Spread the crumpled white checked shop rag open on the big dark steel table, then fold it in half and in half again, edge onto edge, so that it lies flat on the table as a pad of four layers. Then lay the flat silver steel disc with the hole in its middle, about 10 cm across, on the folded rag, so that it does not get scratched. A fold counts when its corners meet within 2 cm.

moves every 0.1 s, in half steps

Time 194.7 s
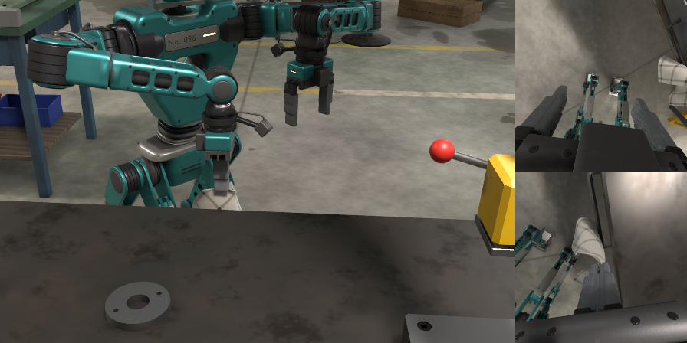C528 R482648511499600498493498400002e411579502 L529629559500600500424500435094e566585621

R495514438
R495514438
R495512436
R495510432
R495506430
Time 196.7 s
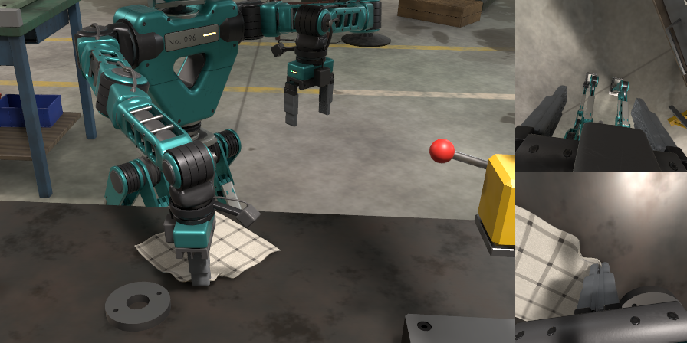C528 R477653444504600505493505400002e439595506 L529629559500600500424500435094e566585621

hold
hold
R500500500500500500540
R500500500500500500540
R500500500500500500540
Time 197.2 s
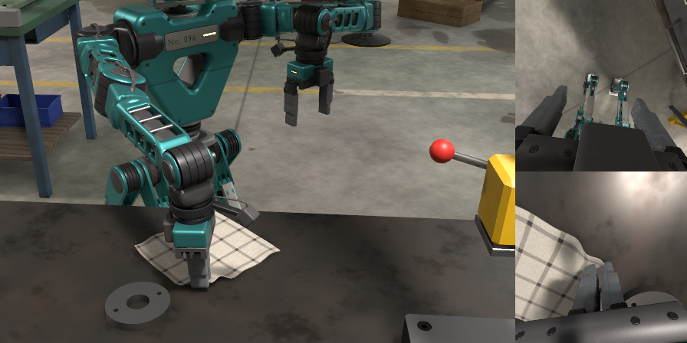C528 R477653444504600504492505400015e438595505 L529629559500600500424500435094e566585621

R500500500500500500540
R500500500500500500540
R500500500500500500538
hold
hold
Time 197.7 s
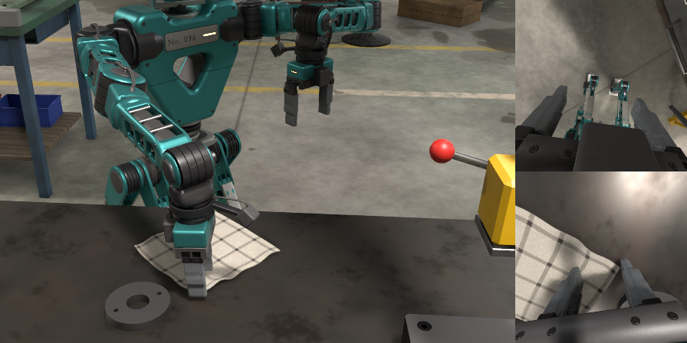C528 R477653444504600504492505400060e438595505 L529629559500600500424500435094e566585621

hold
hold
R500498500
R500486498496500498500
R498470498492500496500
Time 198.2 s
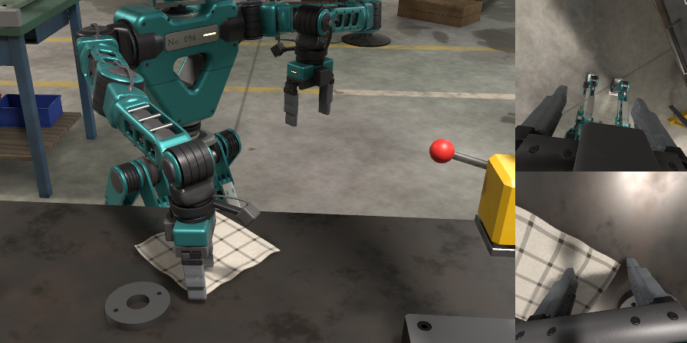C528 R477652444504600503492503400071e435593504 L529629559500600500424500435094e566585621

R497460514
R502458536498500500500
R507466564498500504500
R508478592500500506500
R509488604502500506500
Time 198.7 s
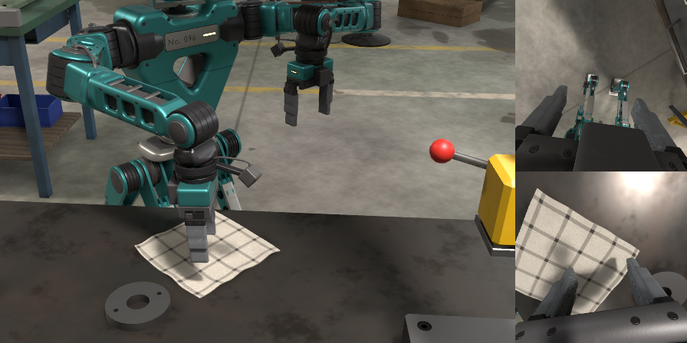C528 R478642457503600499492500400071e417583501 L529629559500600500424500435094e566585621

R509490604502500506500
R505494570
R503498528
Re504492502
hold
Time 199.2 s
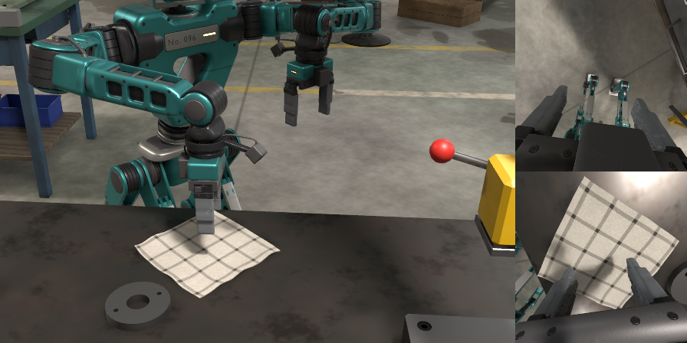C528 R479641472500600500492500400071e412580502 L529629559500600500424500435094e566585621

R500498500
R500502500
R494518496
R490540494
R488552495
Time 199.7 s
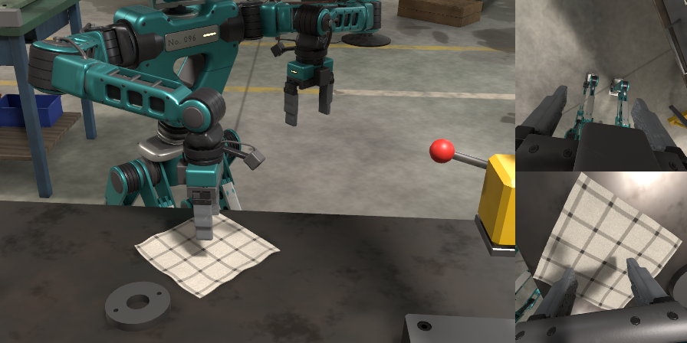C528 R478645471501600500492500400071e411581501 L529629559500600500424500435094e566585621

R492550494
R496544496
R498536498
R500520500
hold
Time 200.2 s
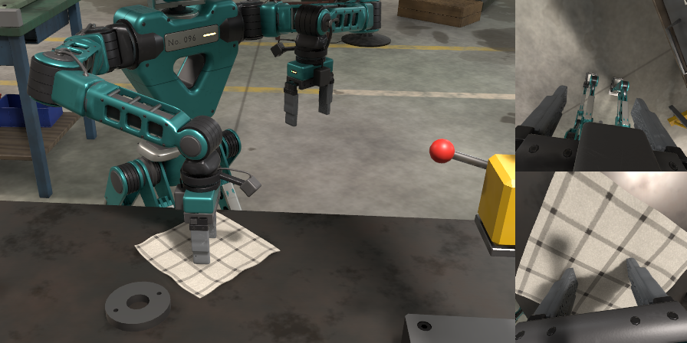C528 R477656470501600500492500400071e411586501 L529629559500600500424500435094e566585621

R500504502
hold
R500504502500500502500
R503504518500514502500
R506504538500534500500
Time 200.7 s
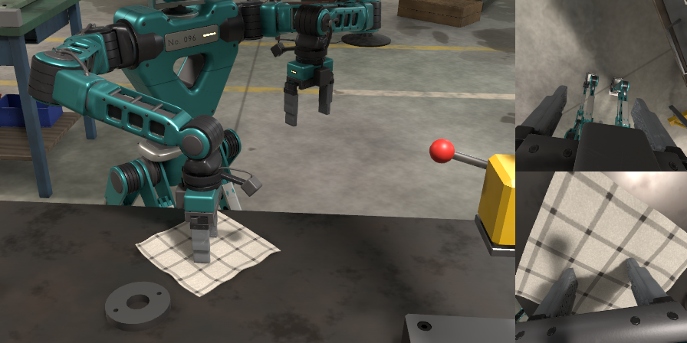C528 R477656472500600500488500401070e411586501 L529629559500600500424500435094e566585621

R506504548500542500500
R506504548500544500500
R506504544500546500500
R504504538500546500500
R505504532500544500500
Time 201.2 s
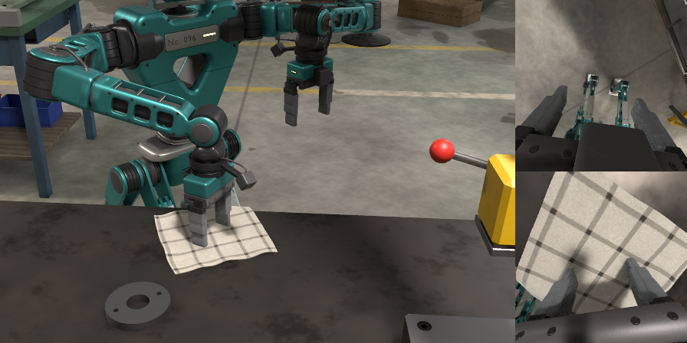C528 R479656484500600500449500414070e409584501 L529629559500600500424500435094e566585621

R505504528500544500500e502488502
R503504518500530500500
hold
hold
hold
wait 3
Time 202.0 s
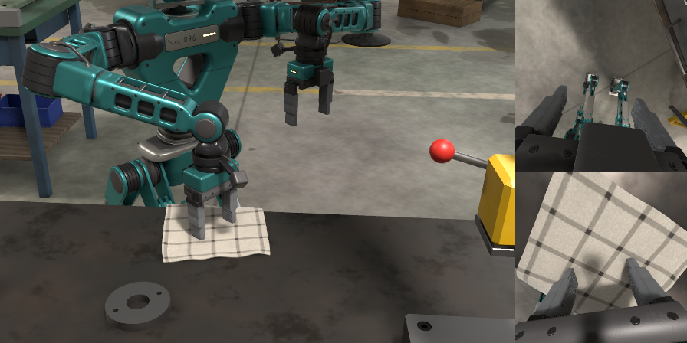C528 R480656488500600499432500427070e409582501 L529629559500600500424500435094e566585621

R499464516488488503490 L500500500500500500460
R498426534472472503490 L500500500500500500460
R496430550454456504487 L500500502500500500460
R495464562444444509500 L500500500500500500460
R497492568439442517500 L500500498500500500460
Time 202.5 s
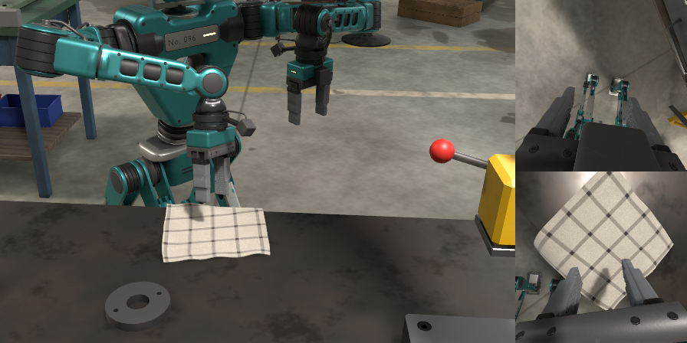C528 R479643498502595468458472414058e408573503 L529629559500600500424500435069e566585621

R497508570437444523500 L500500500500500500460
R497524570437448529500 L500500500500500500460
R497534562443454529500e642496530 L500500500500500500460
R500524538465472518500 L500500500500500500460
L500502500500500500467
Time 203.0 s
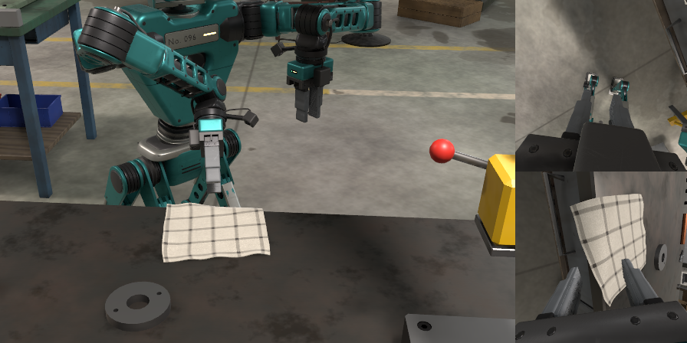C528 R478648515507567426505426433058e436569509 L529629559500600500424500435024e566585621

R498502500500500502500
hold
hold
hold
R500500500
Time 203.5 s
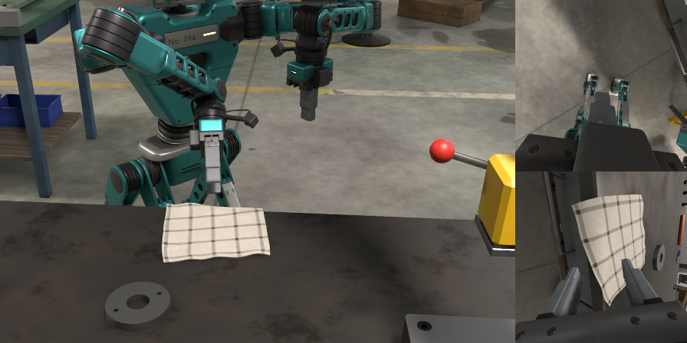C528 R478649515507567426506426433058e436569509 L529629559500600500424500435000e566585621

L498502492498500502500
L484512447486494509500
L469524397473488517500e484522461
L462530376469486521500
L462530374467488524500
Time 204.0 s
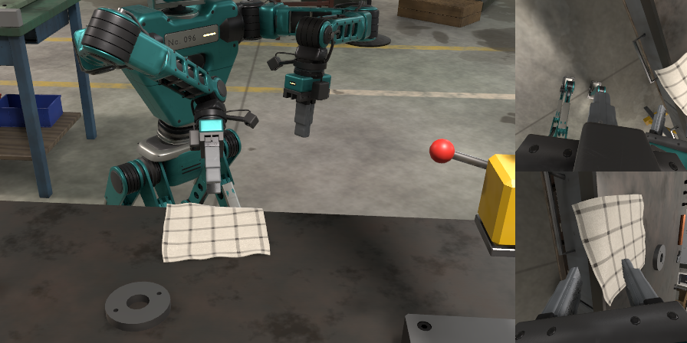C528 R478649515507567426506426433058e436569509 L523633540489598484430481431000e563590613

L462528374467488526500
R500500500 L464528372467486526500
L462528372467486526500e462544450
L462528374469488525500e456544452
L464528376469488525500e448548450
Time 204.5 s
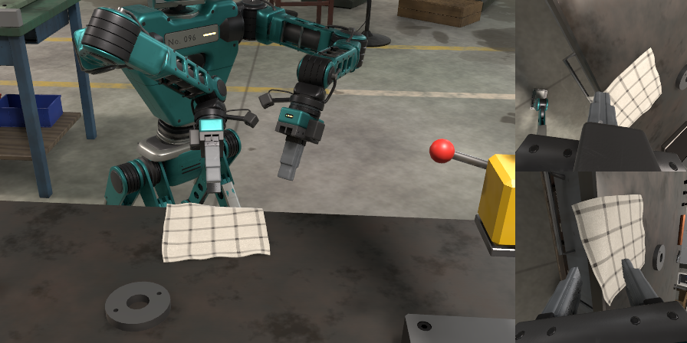C528 R478648515507567426506426433058e436569509 L513641505471584455447447434000e553602599

L464532378469490525500e438552449
L465532382471490527500
L467530387473490525500
L479520429481492515500
L493508476
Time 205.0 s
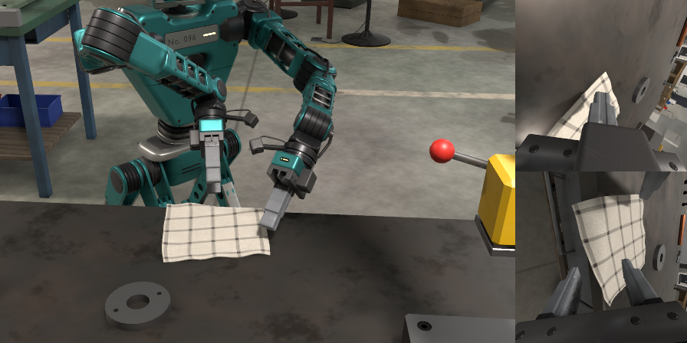C528 R478649515507567426506426433058e436569509 L504649477459564435466423446000e534614586

hold
hold
hold
hold
R500508490 L491508486
R501518480 L485514475
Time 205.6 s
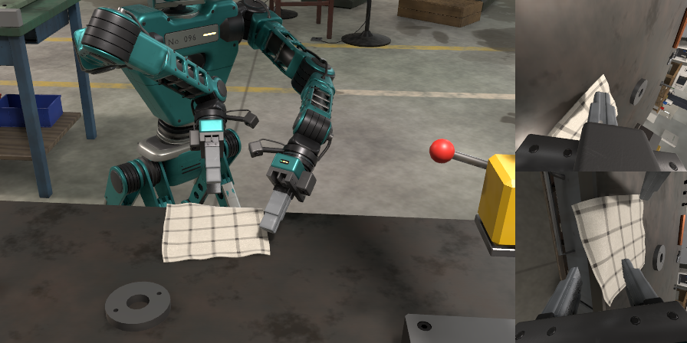C528 R478649514507567426506426433058e435569509 L504650475460563434467422446000e532614585

R501522476 L483516475
R503520478 L489516482
R501520480 L496516492
R501518480 L498514498
R501510488 L500508500
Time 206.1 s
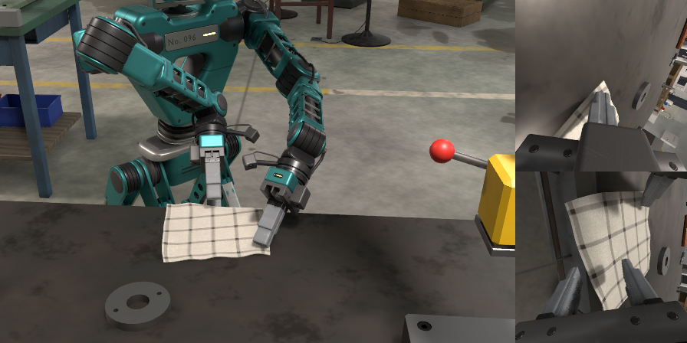C528 R478655508507567426506426433058e434573507 L501654471459563434467422447000e524614581

hold
R500502500
hold
R500500500500500500460
R500500500500500500460
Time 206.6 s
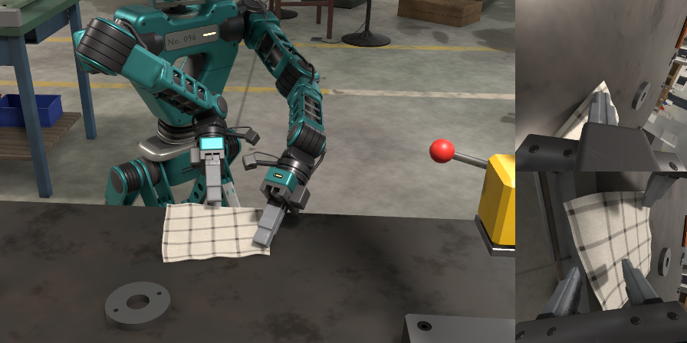C528 R478655507507567426506426433056e434573507 L501654471459563433467422447000e524614581

R500500500500500500460
R500500500500500500460
R500500500500500500460
R500500500500500500467
hold
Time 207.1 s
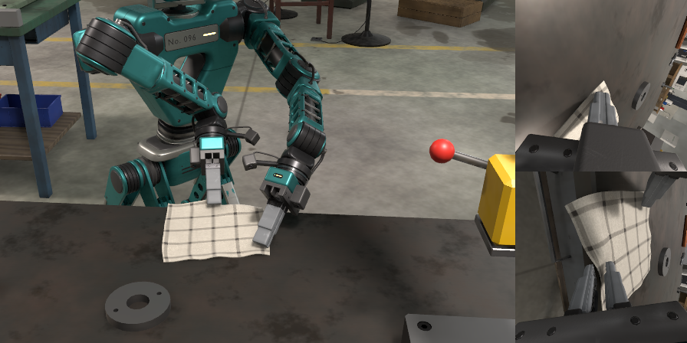C528 R478655507507567426506426433011e434573507 L501654471459563433467422447000e524614581

hold
hold
hold
hold
hold
R500480494520500503500e445494486
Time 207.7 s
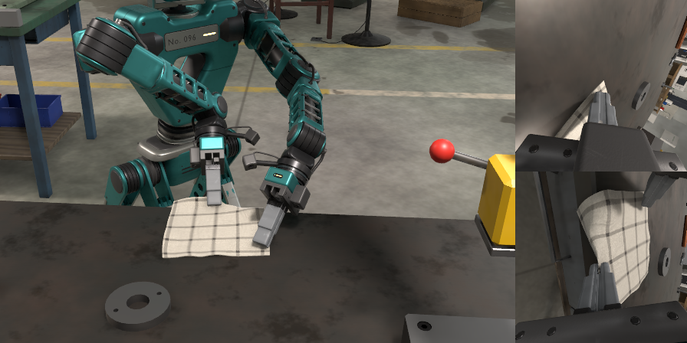C528 R478655507506568427507427432002e434573507 L501654471459563433467422447000e524614581

R501460488540500504500e401486481
R501452482548500504500
R503454476548500504500
R503460470548500504500
R502466462546500504500
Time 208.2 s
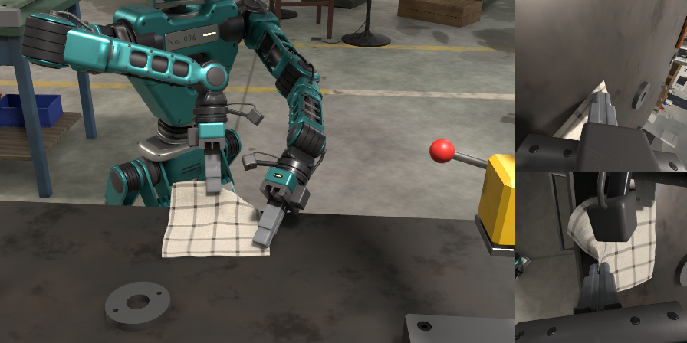C528 R479643501503593465508464407002e410570504 L501654471459563433467422447000e524614581

R504472456546500504500
R506478452546500504500
R506486448544498504500
R506494446542498504500
R506500446540500504500
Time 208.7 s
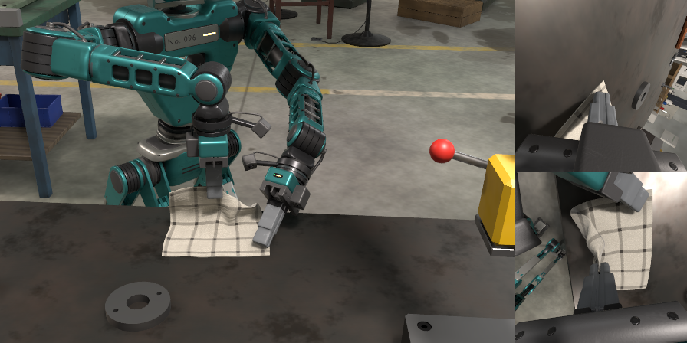C528 R480638487499600507509507401002e409575503 L501654471459563433467422447000e524614581

R503506444538500504500
R505514442530500503500
R504518446520500501500
R502512466
R501504488502500500500
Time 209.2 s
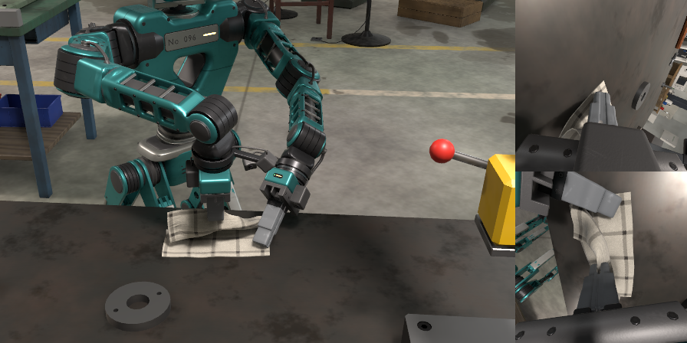C528 R482641475498596527509528404002e423583502 L501654471459563433467422447000e524614581

R500500498
hold
hold
hold
hold
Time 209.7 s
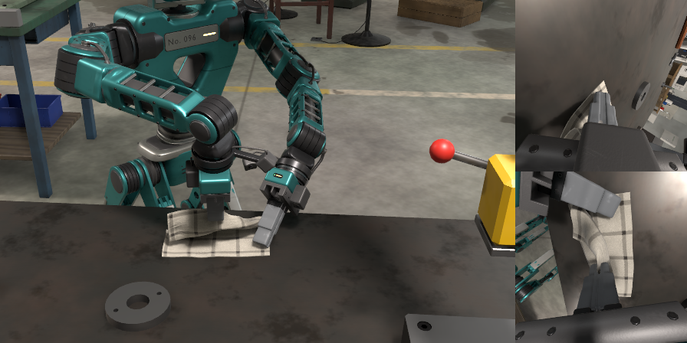C528 R481641475498596527509527404002e423583502 L501654471459563433467422447000e524614581

hold
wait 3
L514492507
R500504498 L531480515
R500514490500502500500 L545472522
R499526482500504500500 L549472530
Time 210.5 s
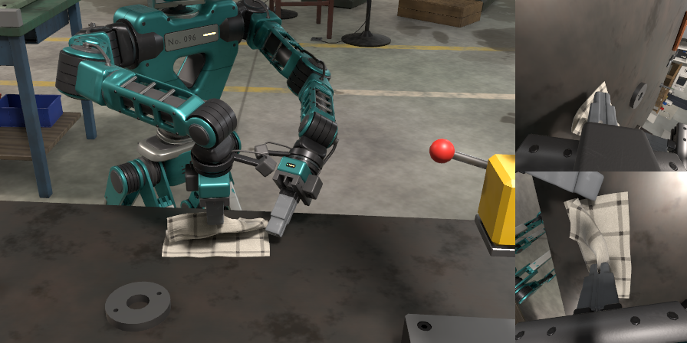C528 R481643473498596527508527404002e423583502 L508649475460563434467422446000e531614584

R499532478 L546478544e570498541
R501534480500504500500 L535484556
R501536482500506500500 L515490569
R501534484 L495498576
R500520490500502500500 L488502581
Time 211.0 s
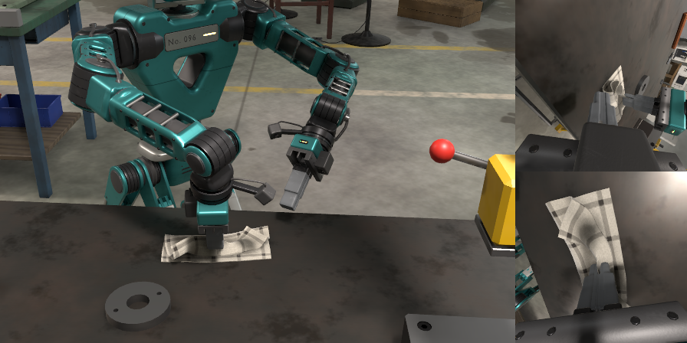C528 R481652468499596528504528404002e428589502 L514646493460563433467422447000e550616600

R500506498 L488502577
L492500546
L497500514
L498502500
hold
hold
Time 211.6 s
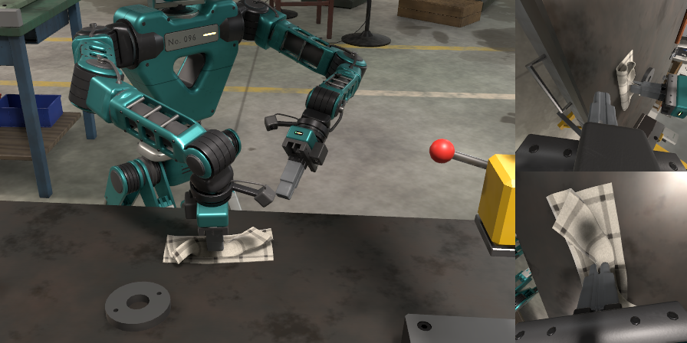C528 R482652468499596528504528404002e428590502 L512646502460563434467422446000e556617608

hold
hold
R501472512500498500500 L528498501
R499446524498496500500 L556496503
R498438534496496500500 L564496509
R496446540492498500500 L564498507
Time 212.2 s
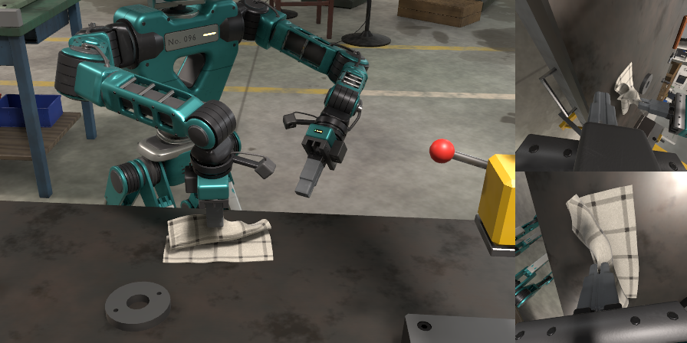C528 R481641474498597525506525403002e423584502 L524646503459563434467422447000e558617611

R496458546484500499500e448454502 L564496505e511494514
R496470554474500499500 L560496505e508494510
R497486558466500500500 L536496504e504498506
R497500558462500498500 L510500502e502498502
R497512558460500498500
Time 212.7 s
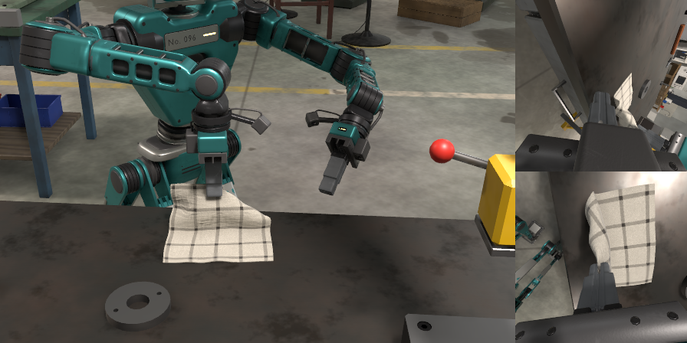C528 R480637489500600494506494400002e409573503 L534645504459563434467422446000e560616613

R497522556460500498500 L500500500500500500500
R498530554464500496500
R498536550466500498500
R496540548468500499500
R498544546470500497500
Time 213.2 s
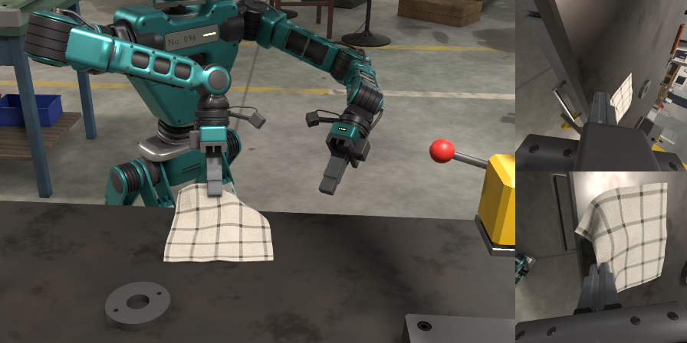C528 R479646503502592461506461408002e411569505 L534645504459563434467422447000e560616613

R496544546474500497500
R496542544480500499500
R499526528
hold
hold
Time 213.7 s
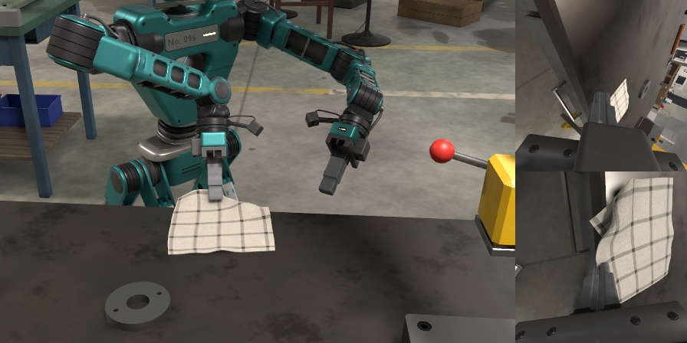C528 R479653511503587450506450413002e421571505 L534645504459563434467422447000e560616613

hold
R496500498498498500500
R476500497498480500500
R456502498500462500500e418510492
R448502496502456500500e385532491
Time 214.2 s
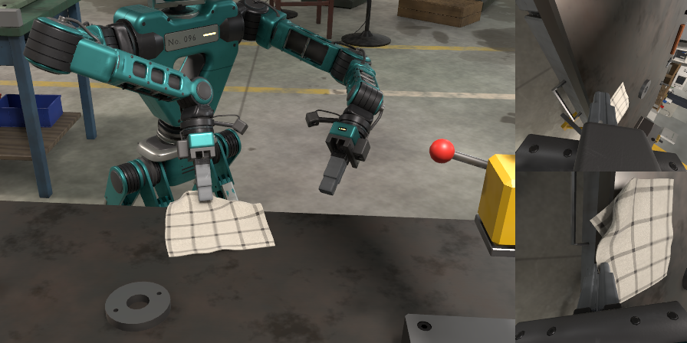C528 R472654510513587452522450416002e412572504 L534645504459563434467422447000e560616613

R448500490500456500500e372550500
R449500486500456500500e365558514
R449500482500456500500e361562532 L494500500
R451500476500456500500e368562550 L468500497498496502500
R455500472498458500500e381556560 L440500495496492502500
